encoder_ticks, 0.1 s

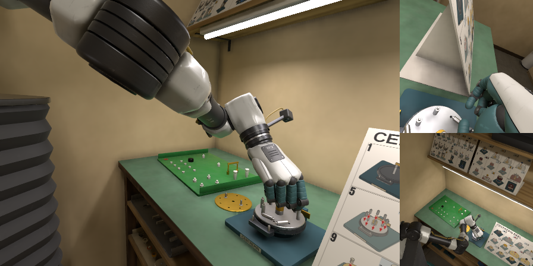R joints -21 64 90 33 -93 148, 230 -672 90, 13 -15 -98, -76 -65 0, 9, tips 17 28 106, 18 61 108, 6 43 74, -10 40 65, -21 39 59. Torso joints 426. Base. Camera -239 -650 323, 92 34 -19, 36 -93 4
1812,2777,3069,2427,991,3735,9,17,28,106,18,61,108,6,43,74,-10,40,65,-21,39,59,426,0,0,2048

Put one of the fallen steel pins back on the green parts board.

1836,2738,3045,2382,994,3716,6,17,32,106,18,62,107,6,43,74,-10,40,67,-21,38,59,426,0,0,2048
